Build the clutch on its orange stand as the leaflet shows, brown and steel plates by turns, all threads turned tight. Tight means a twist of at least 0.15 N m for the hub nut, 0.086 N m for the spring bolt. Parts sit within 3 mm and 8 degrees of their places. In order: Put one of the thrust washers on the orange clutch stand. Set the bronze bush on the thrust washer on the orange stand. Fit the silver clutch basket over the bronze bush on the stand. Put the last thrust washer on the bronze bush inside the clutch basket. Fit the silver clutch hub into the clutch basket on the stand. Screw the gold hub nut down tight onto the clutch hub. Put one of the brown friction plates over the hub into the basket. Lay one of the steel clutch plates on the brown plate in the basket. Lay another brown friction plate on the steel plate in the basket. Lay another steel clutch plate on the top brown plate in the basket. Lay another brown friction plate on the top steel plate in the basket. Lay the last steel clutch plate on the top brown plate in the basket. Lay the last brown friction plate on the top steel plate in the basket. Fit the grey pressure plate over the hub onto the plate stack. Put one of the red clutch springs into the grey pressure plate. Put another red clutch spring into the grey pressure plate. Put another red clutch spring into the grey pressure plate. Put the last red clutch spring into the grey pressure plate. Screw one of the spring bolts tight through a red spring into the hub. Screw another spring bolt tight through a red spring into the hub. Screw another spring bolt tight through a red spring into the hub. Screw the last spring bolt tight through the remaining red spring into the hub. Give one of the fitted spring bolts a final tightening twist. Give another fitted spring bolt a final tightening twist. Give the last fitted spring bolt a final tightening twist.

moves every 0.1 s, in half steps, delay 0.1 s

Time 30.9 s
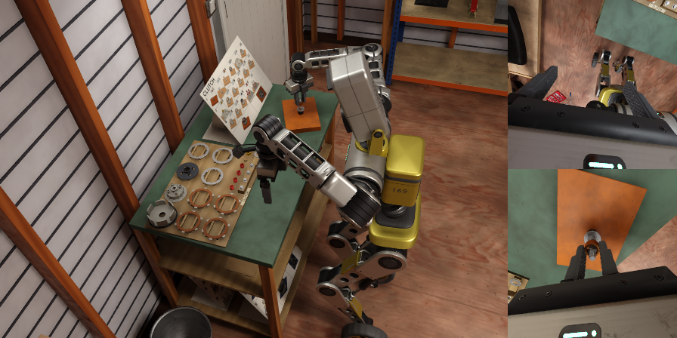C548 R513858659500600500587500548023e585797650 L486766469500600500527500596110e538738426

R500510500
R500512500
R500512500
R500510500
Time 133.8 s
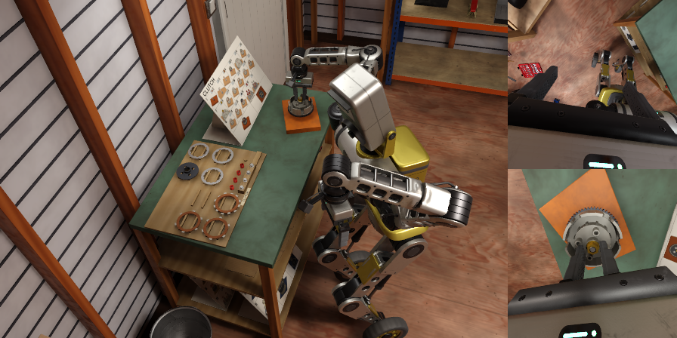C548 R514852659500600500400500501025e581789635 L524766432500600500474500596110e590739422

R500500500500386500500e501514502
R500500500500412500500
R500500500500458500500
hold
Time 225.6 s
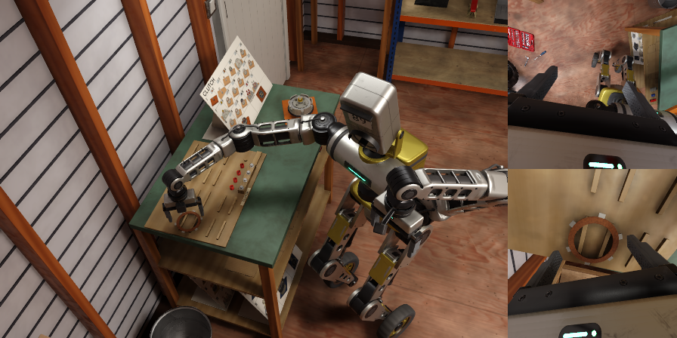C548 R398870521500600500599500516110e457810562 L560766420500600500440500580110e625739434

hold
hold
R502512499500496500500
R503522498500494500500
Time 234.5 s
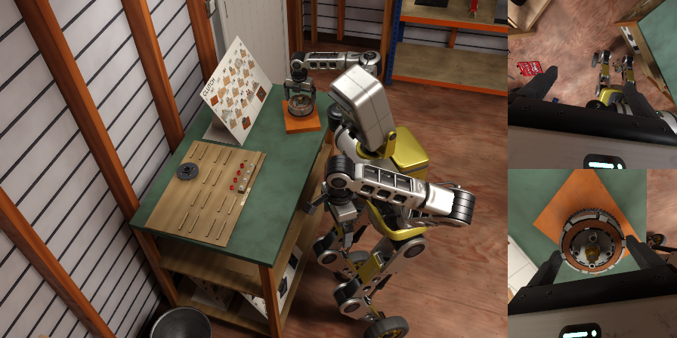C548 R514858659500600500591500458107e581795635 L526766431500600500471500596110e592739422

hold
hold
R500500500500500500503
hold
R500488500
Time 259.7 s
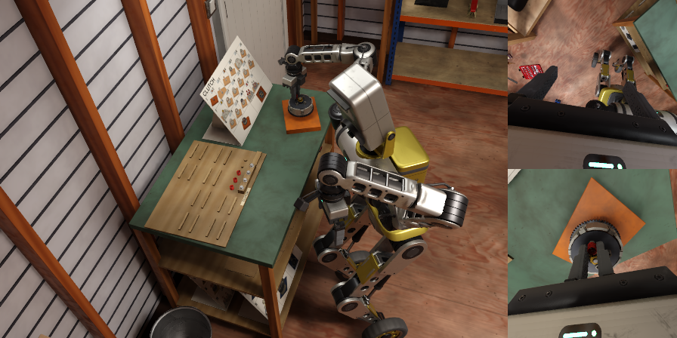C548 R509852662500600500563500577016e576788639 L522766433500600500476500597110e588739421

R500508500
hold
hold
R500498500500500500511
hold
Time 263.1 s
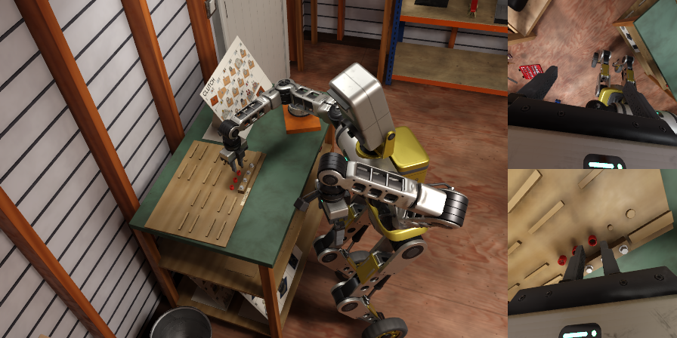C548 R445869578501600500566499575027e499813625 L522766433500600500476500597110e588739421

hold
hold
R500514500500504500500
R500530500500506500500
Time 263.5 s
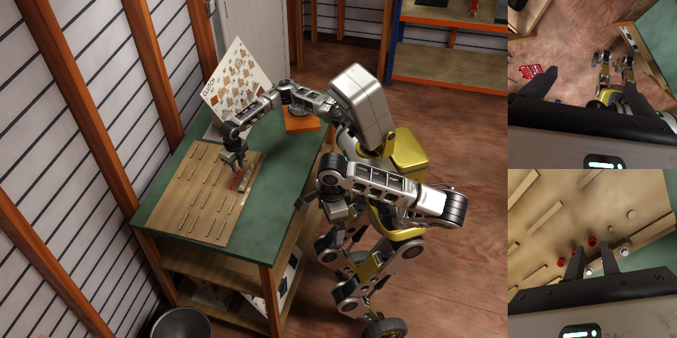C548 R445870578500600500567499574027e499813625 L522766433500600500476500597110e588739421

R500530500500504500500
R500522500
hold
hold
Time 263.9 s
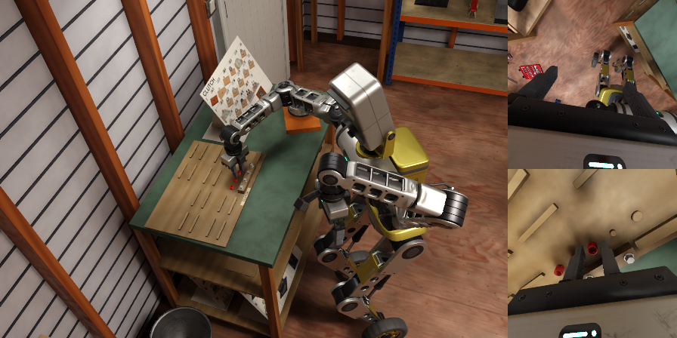C548 R445875578501600500569499573027e499815625 L522766433500600500476500597110e588739421

R500500500
hold
R500500500500500500474
hold
hold
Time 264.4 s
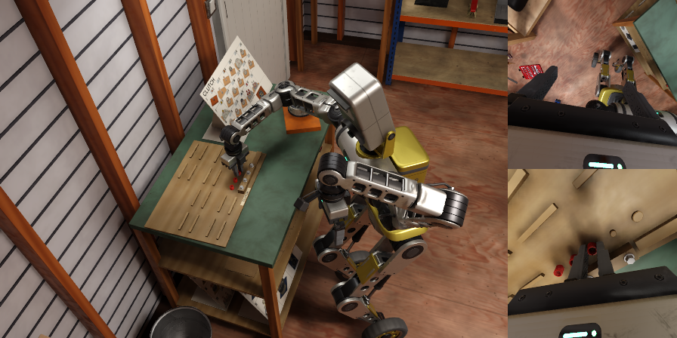C548 R445875578501600500568499573016e499815625 L522766433500600500476500597110e588739421

hold
R500498500
R500484500
R503466501
R510450510
R522440522
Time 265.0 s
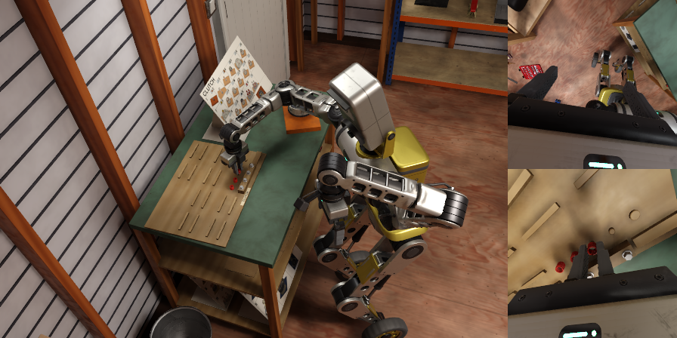C548 R446870578500600500568500573016e500812626 L522766433500600500476500597110e588739421

R540444541
R558456561500498500500
R569468571
R573476573499498498500
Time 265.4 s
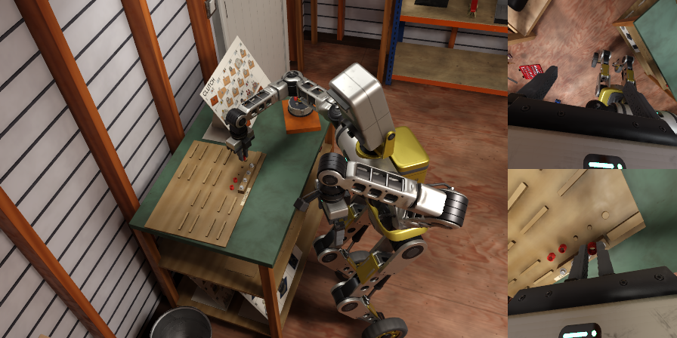C548 R456859589500600500568500573016e514805637 L522766433500600500476500597110e588739421

R573478573
R574478575500498500500
R571478574500498500500
R571480574e605460513
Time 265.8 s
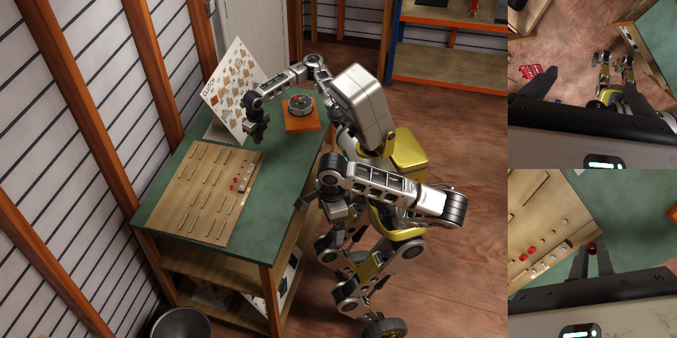C548 R472854606499600500567500574016e536794644 L522766433500600500476500597110e588739421

R571480574499498498500
R573478573
R573478573502498499500
R571478574
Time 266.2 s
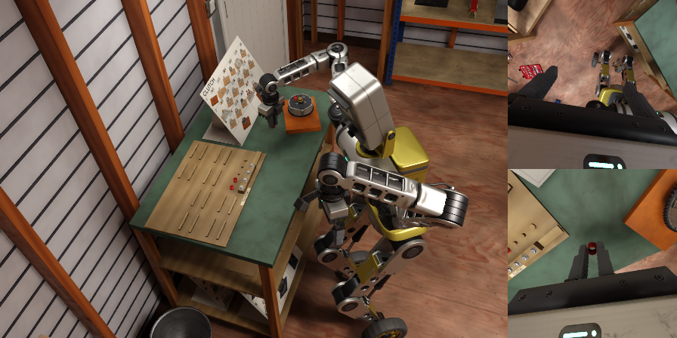C548 R488849622500600500566500575016e559786643 L522766433500600500476500597110e588739421

R571478574500498500500
R573478573e581492472
R571478574500498500500
R569480571
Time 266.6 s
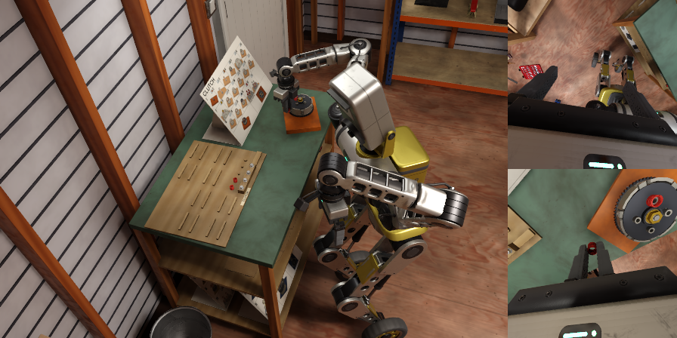C548 R503844639500600500565500576016e577784637 L522766433500600500476500597110e588739421

R563486565502498499500
R555498556
R539516540
R523532524500498500500
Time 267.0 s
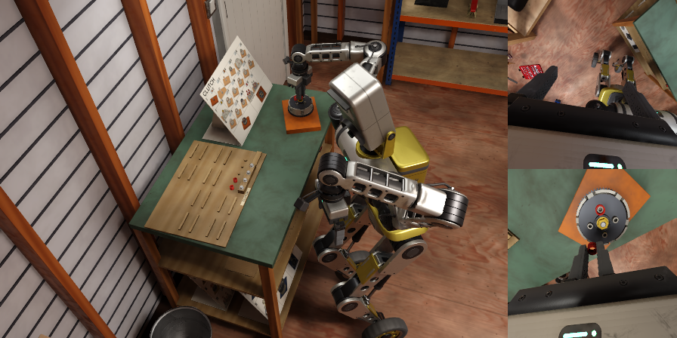C548 R516843653500600500564500577016e586783633 L522766433500600500476500597110e588739421

R509534511
R502528503
R500516500
hold
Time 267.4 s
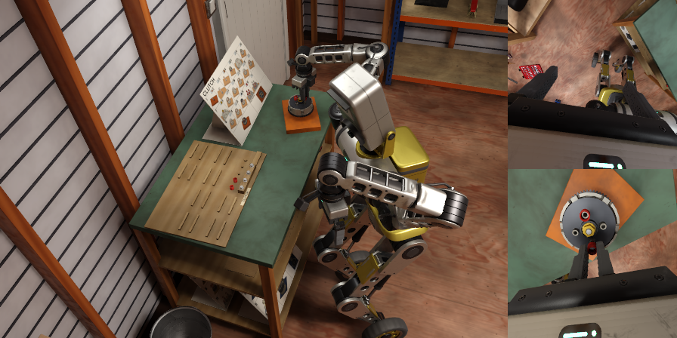C548 R518849655500600500563500577016e586785633 L522766433500600500476500597110e588739421

hold
hold
R498502501
R498506501
R500510500
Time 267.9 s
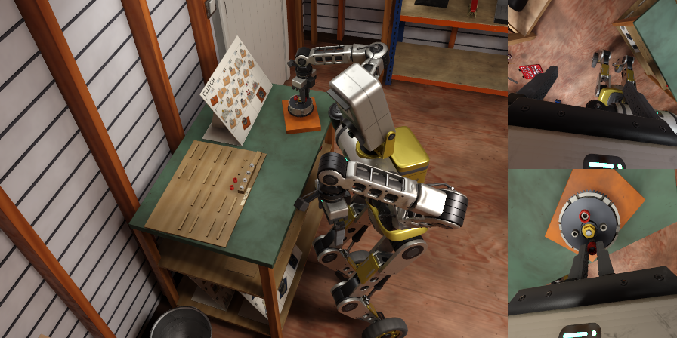C548 R518850655500600500563500577016e586785633 L522766433500600500476500597110e588739421

R500510500e499510503
R499510498
R500512500
R500512500
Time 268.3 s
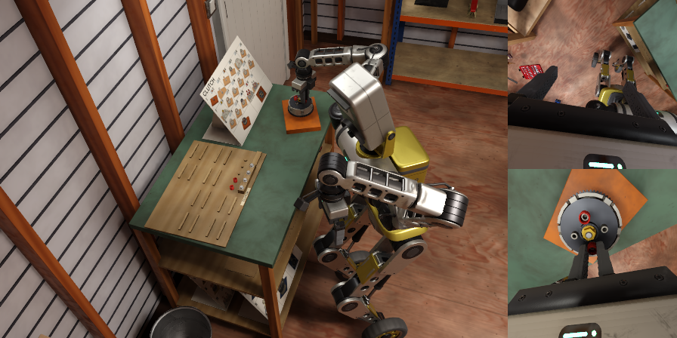C548 R518853655500600500563500577016e586786633 L522766433500600500476500597110e588739421

hold
hold
hold
R500500500500500500510
hold
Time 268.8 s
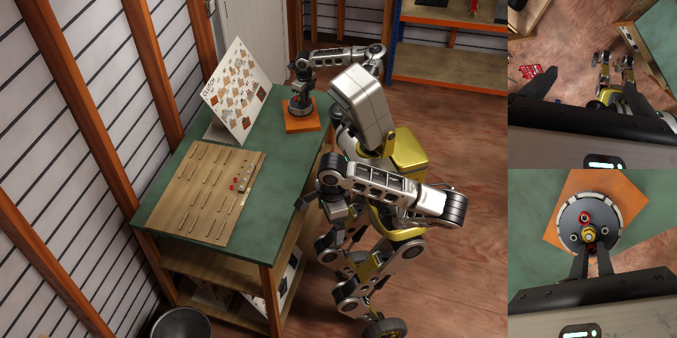C548 R518853655500600500563500577020e586786633 L522766433500600500476500597110e588739421

hold
hold
R500486500
R498458497
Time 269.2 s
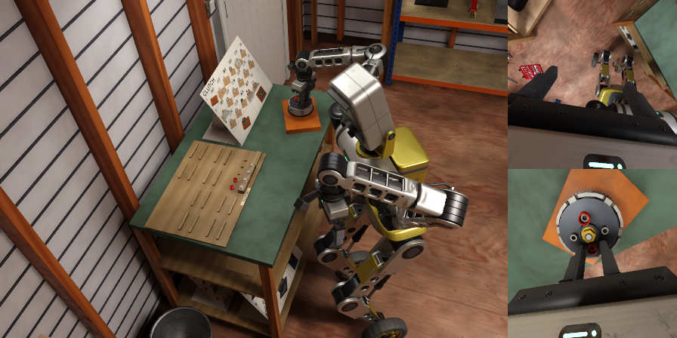C548 R518852655500600500563500578026e586786633 L522766433500600500476500597110e588739421

R485446483
R460456456
R439478434500502500500
R431498425e444502528
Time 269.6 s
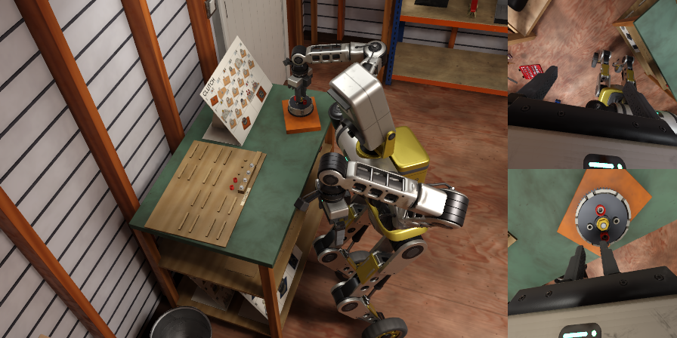C548 R510843646500600500564500577026e582783635 L522766433500600500476500597110e588739421

R429510421e435510531
R429514421e428510531
R427516422500502500500e418510529
R427516422e407520526
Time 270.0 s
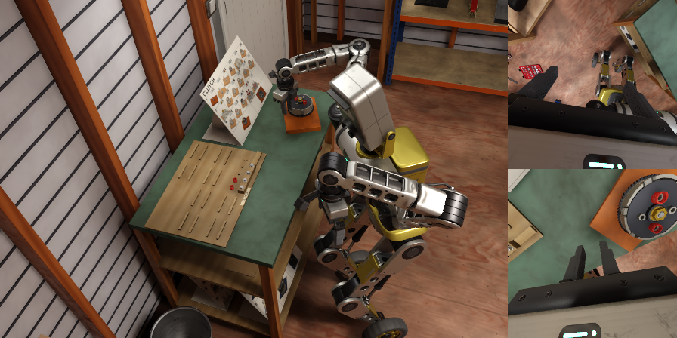C548 R495846628500600501564499577026e565785642 L522766433500600500476500597110e588739421

R429514421
R429514421
R429514421
R428514419
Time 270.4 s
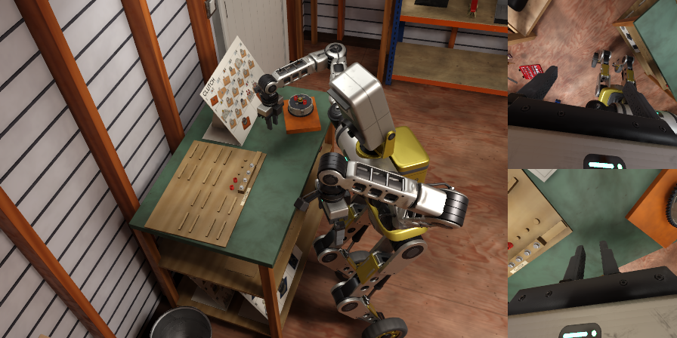C548 R479849610500600500565500576026e542792644 L522766433500600500476500597110e588739421

R429514421500502500500
R429514421
R429516421
R429516421
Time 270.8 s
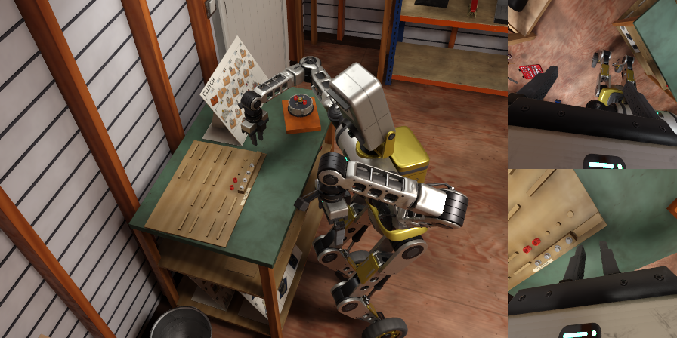C548 R463852593500600500565499576026e518803639 L522766433500600500476500597110e588739421

R429514421
R429514421e412530440
R436522429
R447532441
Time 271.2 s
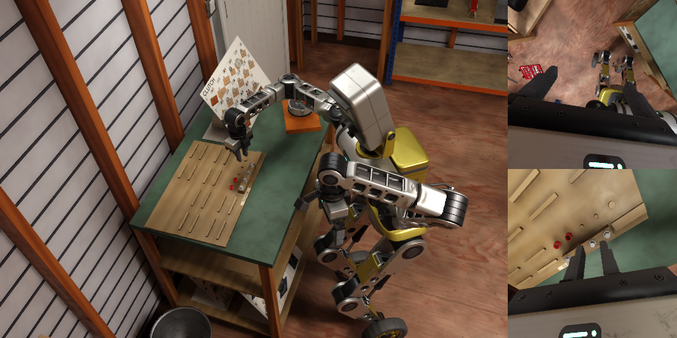C548 R448856575500600500565499576026e499810626 L522766433500600500476500597110e588739421

R460544456500502500500
R476550475
R488546486
R495536496
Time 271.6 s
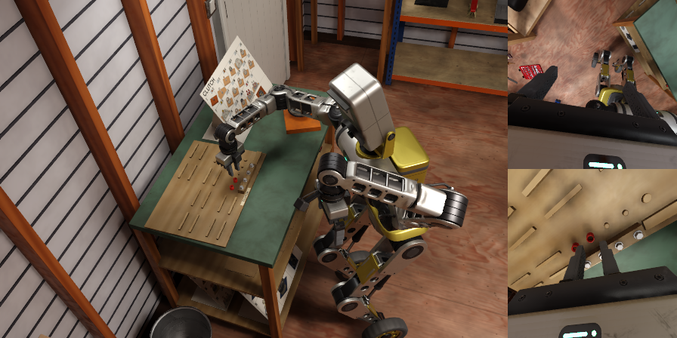C548 R442866569501600500566499575026e493815619 L522766433500600500476500597110e588739421

R499522498
R500510500
hold
hold
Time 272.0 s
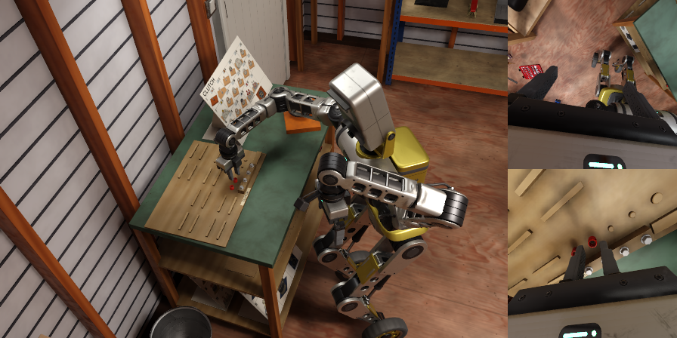C548 R442869568501600500566499575026e493816618 L522766433500600500476500597110e588739421

R500514500500504500500
R501530502500508500500
R501530502
R500522500
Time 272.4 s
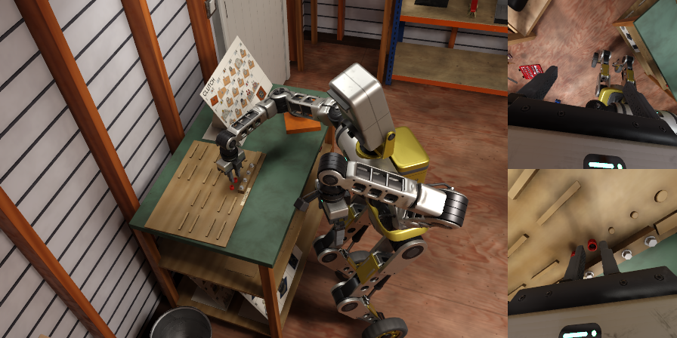C548 R442873568501600500569499573026e494818618 L522766433500600500476500597110e588739421

hold
R500504500
hold
hold
R500500500500500500475
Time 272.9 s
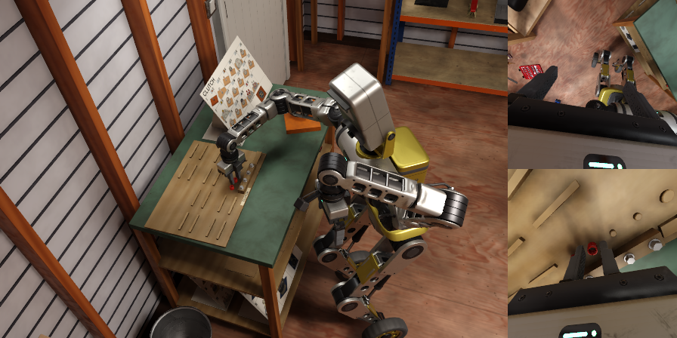C548 R442875568501600500569500573026e494818618 L522766433500600500476500597110e588739421

hold
hold
hold
R500496500
R500484500
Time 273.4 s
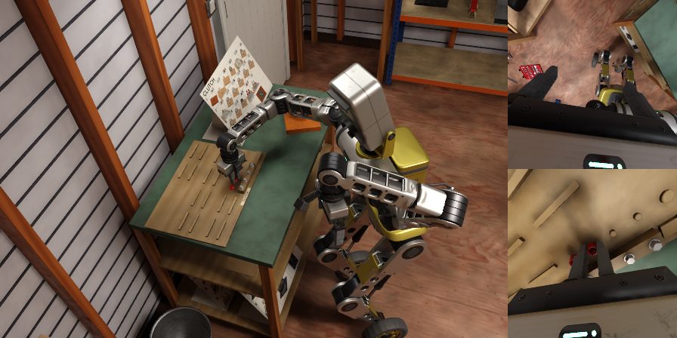C548 R442875568501600500569499573016e494818618 L522766433500600500476500597110e588739421

R501466502500498500500
R510448513500488500500
R521438527500478500500
R540444549500468500500
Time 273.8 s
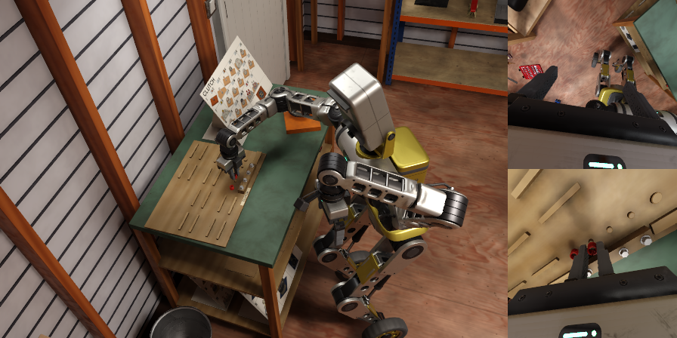C548 R443866570500600500564500577016e496815622 L522766433500600500476500597110e588739421

R555456567500460500500
R564468578499458498500
R568476581499458498500
R568480581499456498500
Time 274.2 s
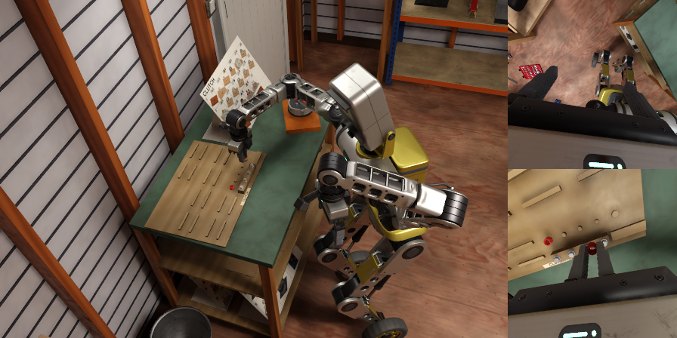C548 R456857586500600500539500592016e512807635 L522766433500600500476500597110e588739421

R566480582499456498500
R566478582500456500500
R566478582500456500500
R566478582500456500500e604454516
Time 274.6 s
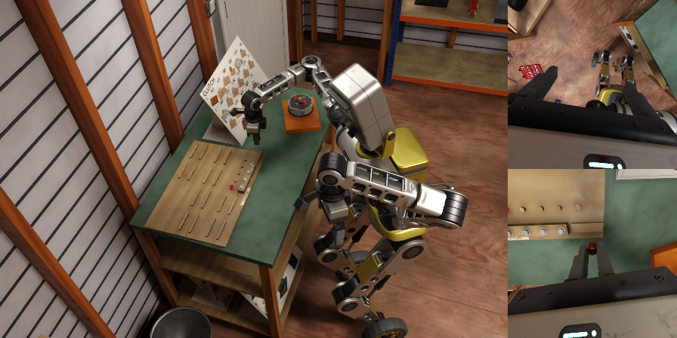C548 R470852604500600500506500600016e534795644 L522766433500600500476500597110e588739421

R566480582499458498500
R566480582499458498500
R566478582500456500500
R566478582500454500500
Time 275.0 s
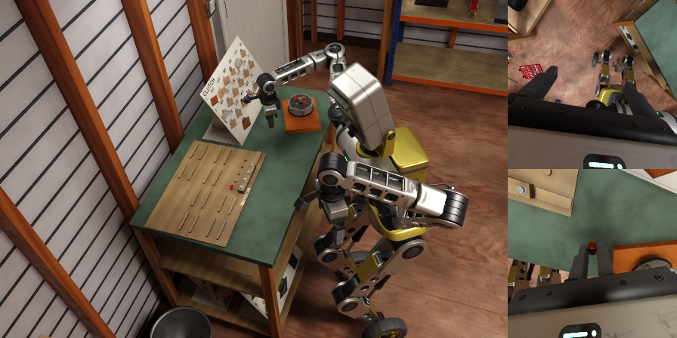C548 R485848622500600500473500596016e556787644 L522766433500600500476500597110e588739421

R566478582500456500500
R565480580500456500500
R564480578500458500500
R558486573500462500500e553504481
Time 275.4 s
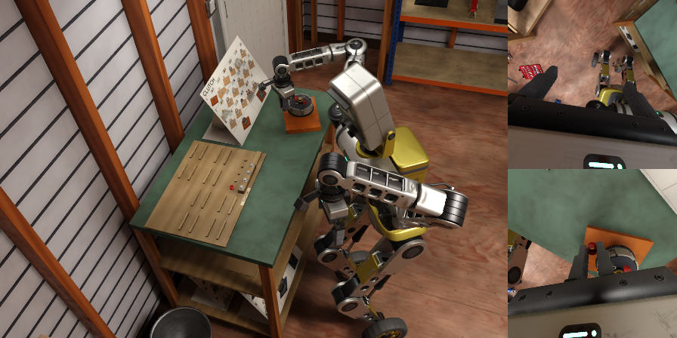C548 R499843641500600500443500582016e573783639 L522766433500600500476500597110e588739421

R551496563500464500500
R538516545502470499500
R523532528502478499500
R510534513502488499500
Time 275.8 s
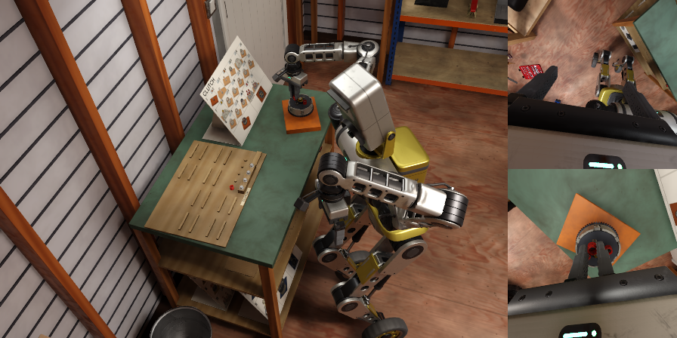C548 R509845653500600500425500566016e579785637 L522766433500600500476500597110e588739421

R502528503500496500500
R500516500
hold
hold
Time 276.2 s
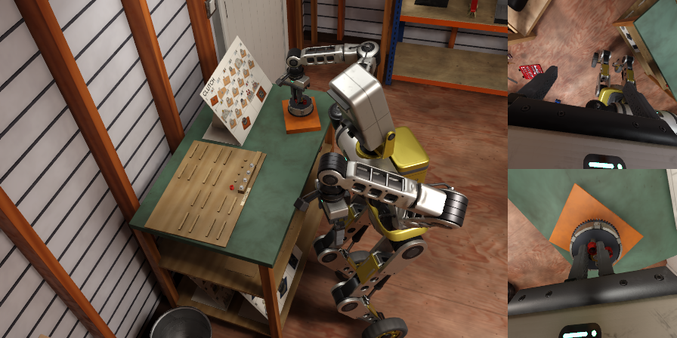C548 R510850654500600500423500564016e579786637 L522766433500600500476500597110e588739421

hold
R499502498
R497506499500498500500
R498508501
R500510500
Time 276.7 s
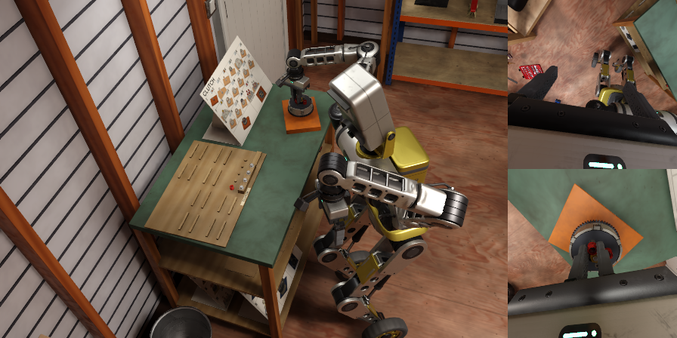C548 R509851654500600500422500563016e579786637 L522766433500600500476500597110e588739421

R502512499
R500512500
R500500500
hold
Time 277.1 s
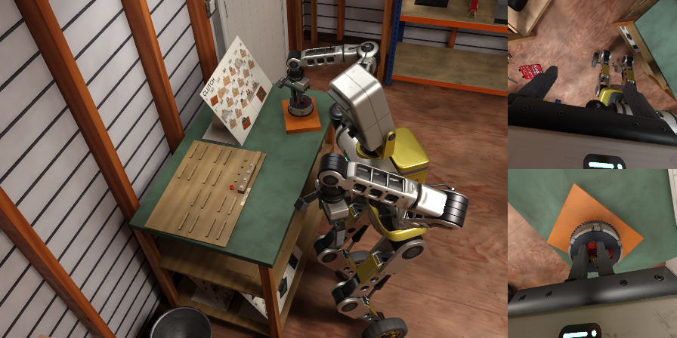C548 R510851654500600500422500563016e579786637 L522766433500600500476500597110e588739421

hold
hold
hold
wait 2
R500500500
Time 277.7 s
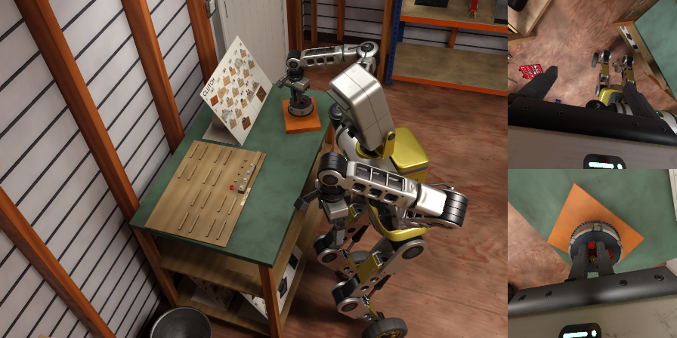C548 R510851654500600500422500563016e579786637 L522766433500600500476500597110e588739421

R500502500
R501502502
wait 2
R500502500
R500504500
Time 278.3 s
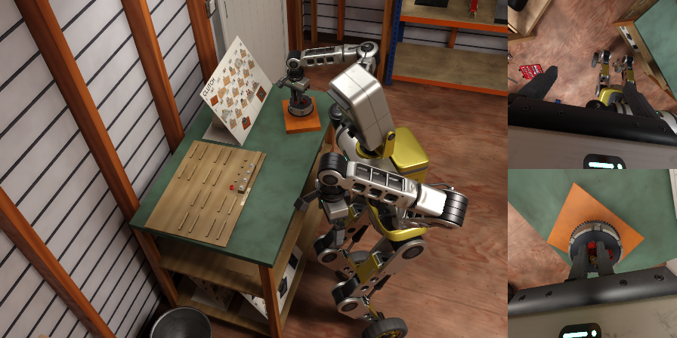C548 R510852654500600500422500563016e579786637 L522766433500600500476500597110e588739421

R500508500
R500510500
R500508500
hold
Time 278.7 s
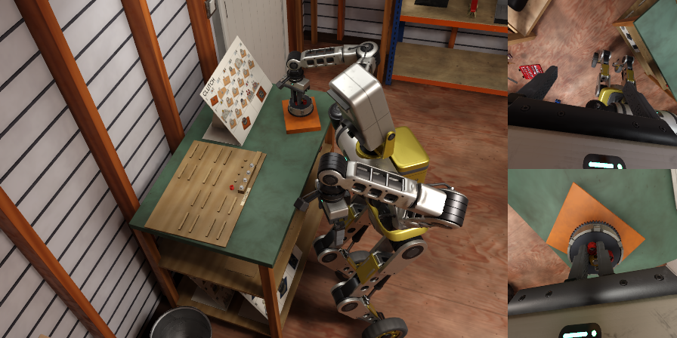C548 R510853654500600500422500563016e579786637 L522766433500600500476500597110e588739421

hold
R500500500500500500510
hold
R499496498
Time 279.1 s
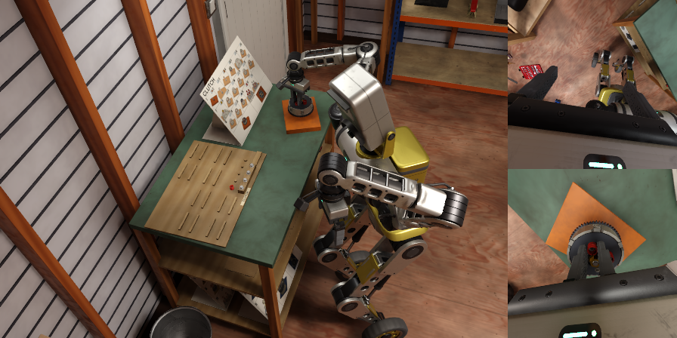C548 R510854654500600500422500563026e579786637 L522766433500600500476500597110e588739421

R498472497
R493446492
R474448467
R452468438500502500500
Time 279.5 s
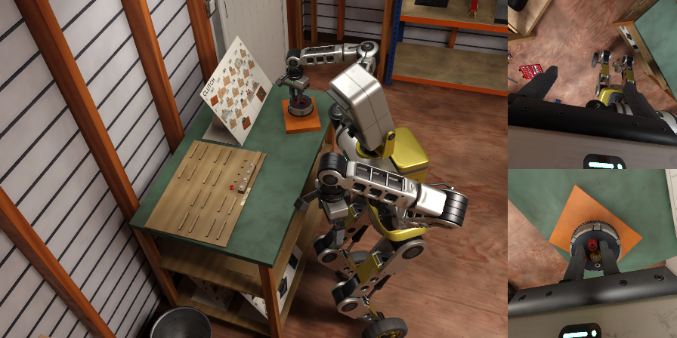C548 R508846652500600500422500563026e578784637 L522766433500600500476500597110e588739421

R438490421
R435506415
R434514414e426516524
R434516414e421524523
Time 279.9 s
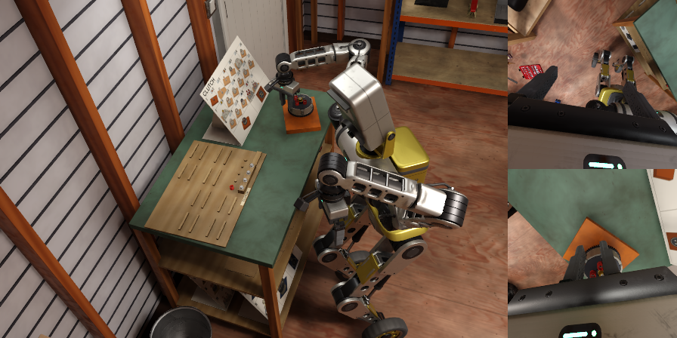C548 R495844634500600500423500564026e564785642 L522766433500600500476500597110e588739421

R434514414500502500500
R434514414
R434514414
R434516414
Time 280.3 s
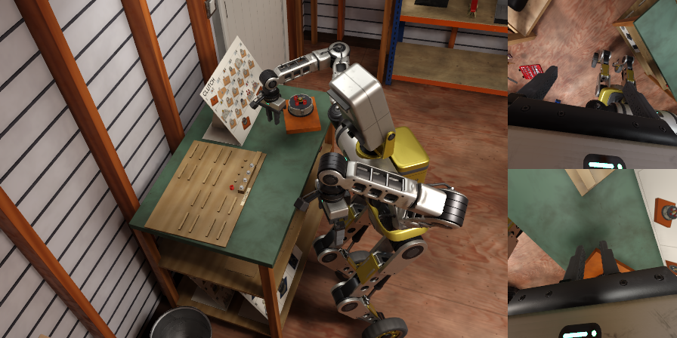C548 R481848615501600500423500564026e543792644 L522766433500600500476500597110e588739421

R434514414
R434514414
R434514414500502500500
R434516414
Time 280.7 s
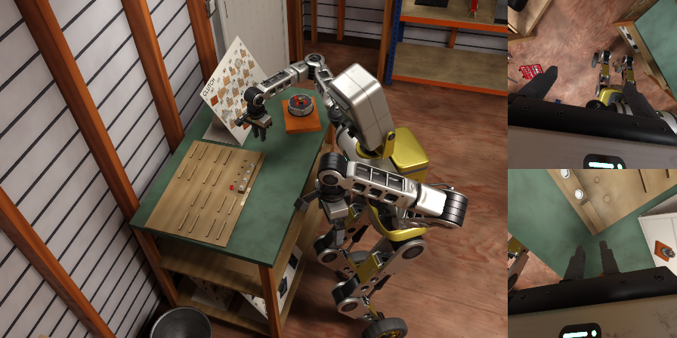C548 R466851596500600500424500565026e519803639 L522766433500600500476500597110e588739421

R433514412e402538446
R434514414e409530439
R434514414501500502500e418526434
R437518416
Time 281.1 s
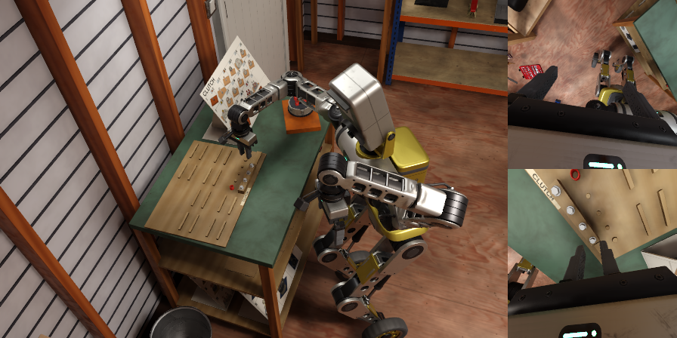C548 R452854576501600500424500565026e499810625 L522766433500600500476500597110e588739421

R443526426
R454538441
R470546460
R482550478
